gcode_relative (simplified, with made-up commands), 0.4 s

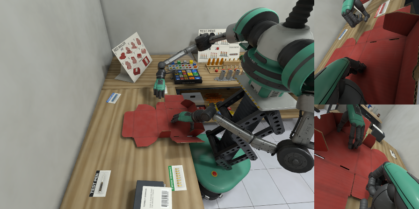R 500 -167 43, 2 21 -98, 14 97 21, 5, tips 16 19 107, 19 32 79, 6 44 74, -10 40 67, -21 39 59. L 387 45 16, 10 -1 -99, -72 69 -8, 96, tips 16 10 122, 21 -105 124, 5 -103 126, -13 -107 122, -28 -103 103. Base. Camera 565 583 713, -3 -72 -69, -100 5 -1

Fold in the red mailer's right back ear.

T1 G91 G1 X12.5 Y12.8 Z-32.1 A4.0 B-0.9 C1.0 S4.1
T2 G91 G1 X-1.5 Y0.3 Z1.7 A0.4 B-6.4 C0.1 S83.7
T2 M100 (middle) -1.8 -1.5 -0.1
